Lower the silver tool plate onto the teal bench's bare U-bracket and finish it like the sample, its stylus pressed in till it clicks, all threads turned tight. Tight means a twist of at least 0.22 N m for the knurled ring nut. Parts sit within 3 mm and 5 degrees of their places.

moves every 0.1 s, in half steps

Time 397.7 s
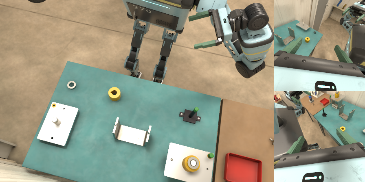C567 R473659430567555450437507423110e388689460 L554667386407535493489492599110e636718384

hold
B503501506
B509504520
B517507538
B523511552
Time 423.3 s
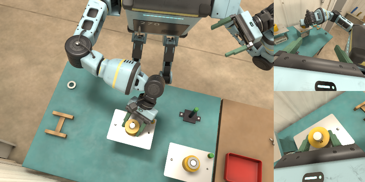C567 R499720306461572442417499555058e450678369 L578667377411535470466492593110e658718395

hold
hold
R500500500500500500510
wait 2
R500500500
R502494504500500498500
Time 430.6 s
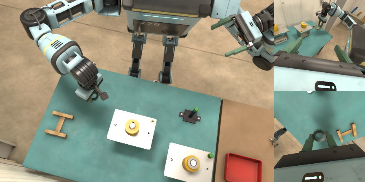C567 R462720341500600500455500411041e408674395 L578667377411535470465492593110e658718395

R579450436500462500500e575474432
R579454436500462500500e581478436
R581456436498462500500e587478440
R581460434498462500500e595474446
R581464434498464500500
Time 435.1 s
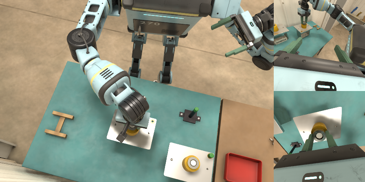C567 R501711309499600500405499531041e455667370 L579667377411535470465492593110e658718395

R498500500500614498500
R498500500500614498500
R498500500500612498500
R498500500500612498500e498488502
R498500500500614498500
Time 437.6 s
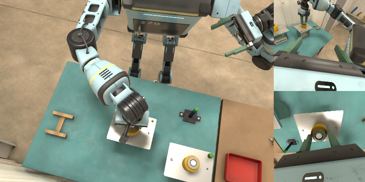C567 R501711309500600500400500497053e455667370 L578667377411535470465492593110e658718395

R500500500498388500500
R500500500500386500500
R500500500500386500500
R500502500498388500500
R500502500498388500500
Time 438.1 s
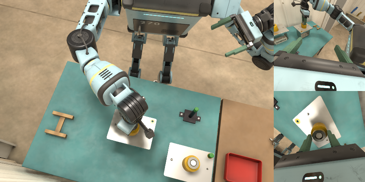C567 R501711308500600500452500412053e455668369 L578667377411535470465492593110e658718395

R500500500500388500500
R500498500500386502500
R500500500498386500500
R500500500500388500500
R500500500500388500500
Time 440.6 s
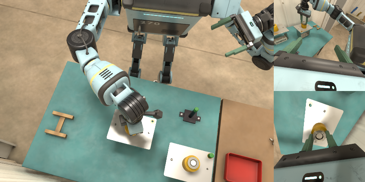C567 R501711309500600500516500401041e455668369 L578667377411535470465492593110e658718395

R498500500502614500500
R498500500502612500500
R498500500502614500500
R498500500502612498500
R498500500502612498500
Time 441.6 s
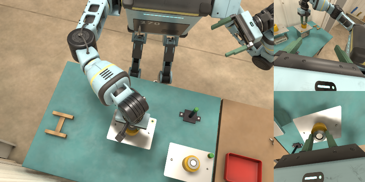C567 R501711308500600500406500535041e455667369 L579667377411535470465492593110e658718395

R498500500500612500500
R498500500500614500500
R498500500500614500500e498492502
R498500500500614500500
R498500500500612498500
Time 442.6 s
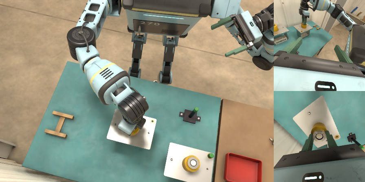C567 R501711309500600500552500586041e455666370 L579667377411535470465492593110e658718395

hold
R498500500500488500512
R498500500500472500500
R500500500500438500500
R502500500500406500500
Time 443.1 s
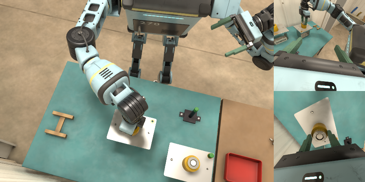C567 R500711308500600499531501595053e455666370 L578667377411535470466492593110e658718395

R502500500500390500500
R500500500500388500500
R500500500500388500500
R500500500500386500500
R500500500498386500500
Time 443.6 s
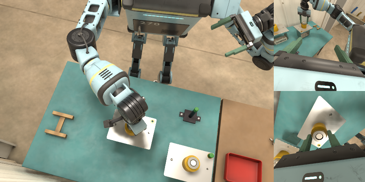C567 R501711308500600500434500575053e455667370 L578667377411535470465492593110e658718395

R500500500498388500500
R500500500498388502500
R500500500498388502500
R500500500500388500500
R500500500500386500500
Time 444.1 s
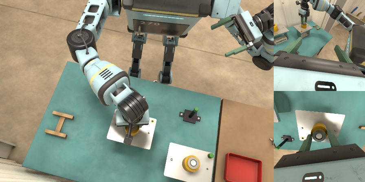C567 R501711308500600500402500481053e455668369 L578667377411535470465492593110e658718395

R500502500500386500500
R500502500500386500500e500496502
R500500500500388500500
R500498500498388500500
R500502500498388500500
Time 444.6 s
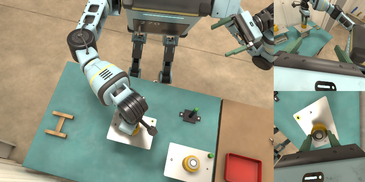C567 R501711308500600500467500406053e455668369 L578667377411535470465492593110e658718395

R500500500500388500500
R500500500500386500500
R500500500498386500500
R500500500498386500500
R500500500500388502500
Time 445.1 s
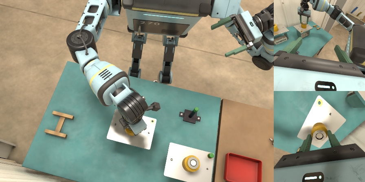C567 R501712308500600500565500424053e455669369 L578667377411535470465492593110e658718395

R500500500500388502500
R500500500500386500500
R500500500500386500500
R500500500500396500500
R500500500500434500500
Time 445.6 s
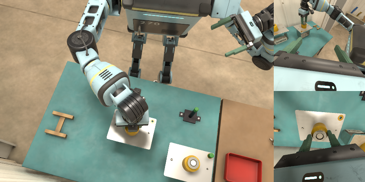C567 R501711308500600500600500507053e455670369 L578667377411535470465492593110e658718395

R500500500
hold
hold
R500500500500512500481
R500500500500528500500
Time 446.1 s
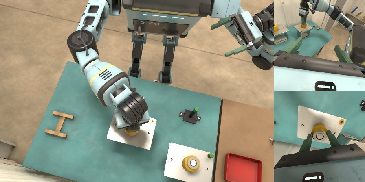C567 R501711309500600500597500523045e455670369 L578667377411535470465492593110e658718395

R500500500500562500500
R498500500500594500500
R498500500500610500500
R498500500500614500500
R498500500500614500490
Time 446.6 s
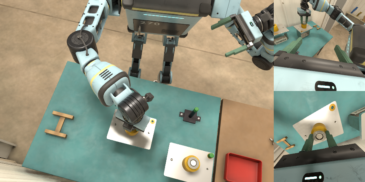C567 R501712309500600500584500446041e455670369 L578667377411535470465492593110e658718395

R498500500502614500500
R498500500502614500500
R498500500502614500500
R498500500502614500500e498490504
R498500500502612500500
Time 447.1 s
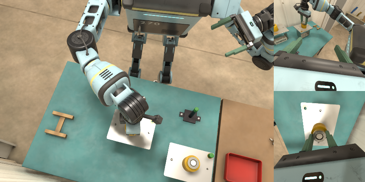C567 R501712309500600500494500400041e455669369 L578667377411535470466492593110e658718395

R498500500502612500500
R498500500502614500500
R498500500502612500500
R498500500502612498500
R498500500502614498500
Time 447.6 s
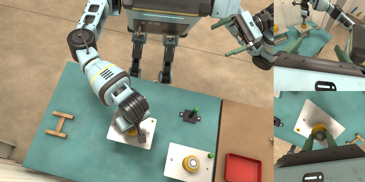C567 R501712308499600499411499454041e455668369 L579667377411535470465492593110e658718395

R498500500502614498500
R498500500502612498500
R498500500500614498500
R498500500500614498500
R498500500500612498500
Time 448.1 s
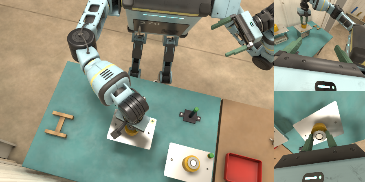C567 R501712308499600500411499545041e455667370 L579667377411535470465492593110e658718395

R498500500500612498500
R498500500500614498500
R500500500500614498500
R500500500500614500500
R500500500500612500500
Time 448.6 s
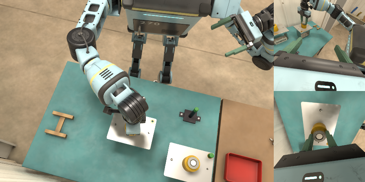C567 R501712309500600500504500600041e455667370 L578667377411535470466492593110e658718395

R498500500500604500500
R498500500500566500500
R498500500500526500500
hold
hold
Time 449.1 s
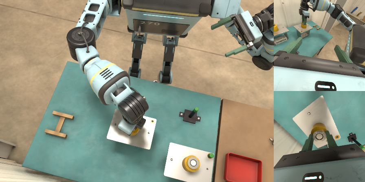C567 R501712309499600500552501585041e455666370 L578667377411535470465492593110e658718395

R500500500500488500512
R500500500500472500500
R500500500500438500500
R500500500500406500500
R500500500500390500500
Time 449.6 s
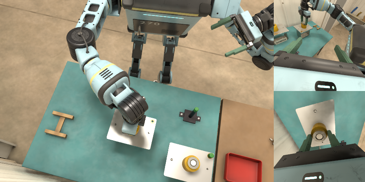C567 R501712309500600500512500599053e455667370 L578667377411535470465492593110e658718395

R500500500500388500500e500494502
R500500500500386500500
R500498500498386500500
R502500500498386500500
R500500500498386500500
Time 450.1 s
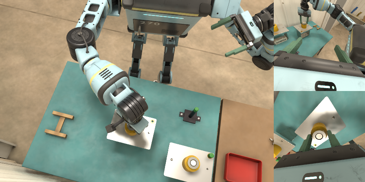C567 R501712309500600500427500568053e455667370 L578667377411535470465492593110e658718395

R500500500500388502500
R500500500500388502500
R500500500500388500500
R500500500498388500500
R500500500498388500500
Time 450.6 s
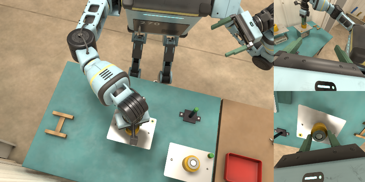C567 R501712309500600500408500461053e455668369 L578667377411535470465492593110e658718395

R500500500500388500500
R500500500500386500500
R500500500500386500500
R500502500500386500500
R500502500500388500500
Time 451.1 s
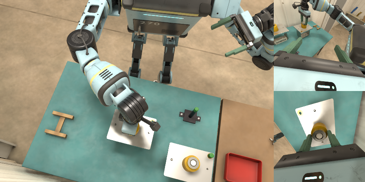C567 R501712309500600500487500401053e455669369 L578667377411535470465492593110e658718395

R500500500498388500500
R500498500498386500500
R500500500500386500500
R500500500500388500500
R500500500500388500500
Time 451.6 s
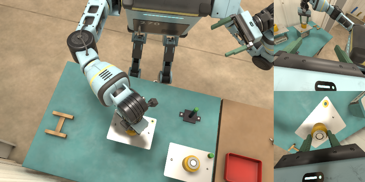C567 R501712309500600500572500431053e455670369 L578667377411535470465492593110e658718395

R500500500498388500500
R500500500498388500500
R500500500498392502500
R500500500500410502500
R500500500500436500500
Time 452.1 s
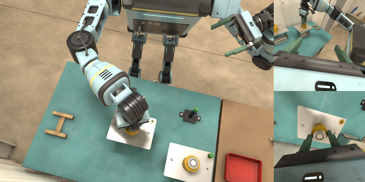C567 R501712309500600500595500531053e455670369 L578667377411535470465492593110e658718395

R500500500500466500500
R500500500500488500500
hold
hold
R500500500500512500481
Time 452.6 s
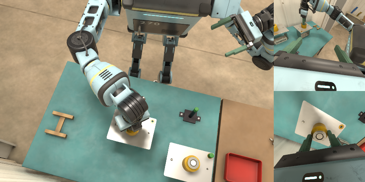C567 R501712309500600500589500545053e455670369 L578667377411535470465492593110e658718395

R500500500500528500500
R500500500500562500500
R498500498500596500500
R498500498502610500500
R498500498502612500492
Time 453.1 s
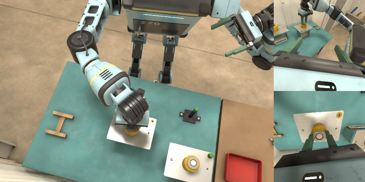C567 R501712309500600500599500483041e455670369 L578667377411535470465492593110e658718395

R498500498500612500500
R498500500500612500500e496492502
R498500500500614500500
R498500500500614500500
R498500500500614500500
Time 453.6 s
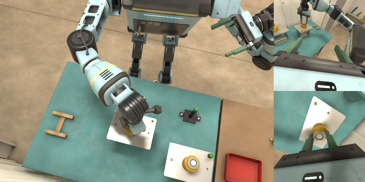C567 R501712309500600500535500406041e455669369 L578667377411535470466492593110e658718395

R496500500502612500500
R496500500502614498500
R496500500502614500500
R496500500502614500500
R498500500502612500500
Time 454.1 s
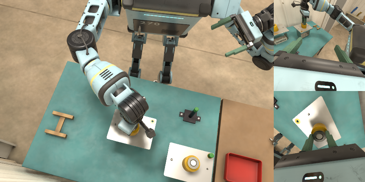C567 R501712308500600499437499422041e455669369 L578667377411535470465492593110e658718395

R498500500502612500500
R498500502502614498500
R498500502502614498500
R498500502502610498500
R498500500502598498500
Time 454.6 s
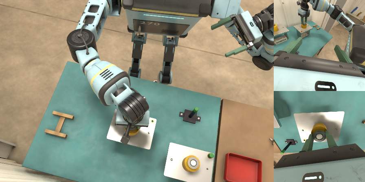C567 R501712308499600499401499514041e455668369 L579667377411535470465492593110e658718395

R498500500502584498500e500492502
R498500500500564498500
R498500500500550498500
R498500500500544498500
R498500500500544500500
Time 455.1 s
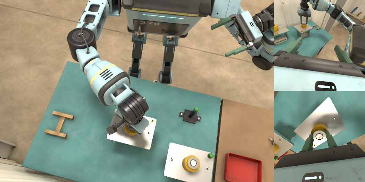C567 R501712308500600500425500567041e455667370 L578667377411535470465492593110e658718395

R500500500500544500500
R500500500500544500500
R500500500500484500500
R500500500500468500500
hold
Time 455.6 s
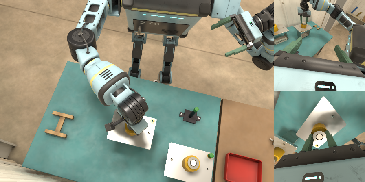C567 R501712308500600500432500574041e455667370 L578667377411535470466492593110e658718395

hold
hold
R500500502500508500500
R500500502500516500500
R500500500500514500500
hold
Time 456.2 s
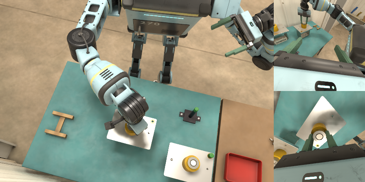C567 R501712308499600500437500577041e455667370 L578667377411535470465492593110e658718395

R500500500500506500500
hold
hold
R500500500500504500513 L502510484500500498460
L505520466500498496460
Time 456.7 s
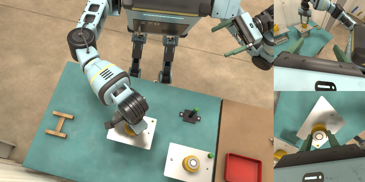C567 R501712309499600500438500578054e455667370 L579668375411536470465492593093e658719395

L507534444504494492460
R500496500 L508546428504490488460
R500480500 L506558420504488484473
R500464500498500498500 L504566416506488480500
R500460498488500496500 L500574418506488478500e494506498
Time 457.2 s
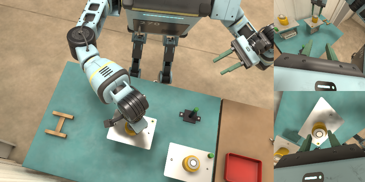C567 R501707308500600498439501579054e455665370 L580683355420549465456493590044e657722397

R496464496476500491500 L498580424506486480500e490510496
R490472496468500487500 L493584432506486480500e490512498
R486478500464500487500 L491588436506484478500e490510496
R484482500464500487500 L489586446504486478500e488510496
R482488502464500485500 L489584458506486478500e486512494
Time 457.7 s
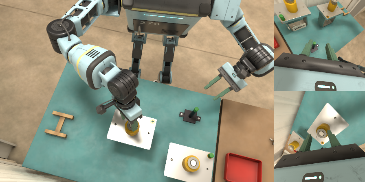C567 R498701308509595471440528575054e438663376 L578703340434564460446497584044e654725396

R480490502464500485500 L489572474504488482500
R478492502464500487500 L486556486502492488500
R480494504466500487500 L488540494502496494500
R482492504468500487500 L492526498
R486492502474500489500 L496512500
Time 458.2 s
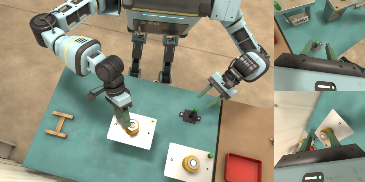C567 R493699309520580443445558561054e421668385 L575717336443571458441500581044e652728396

R488494502478500494500 L498504500
R490494504486500496500
R490494504490500496500
hold
hold
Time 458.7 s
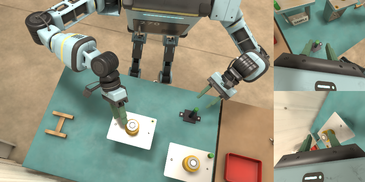C567 R491697309524570433448567553054e415670390 L574718336443571458441500581044e651728397

hold
L496516492
L488532484
L482544480
L480546482
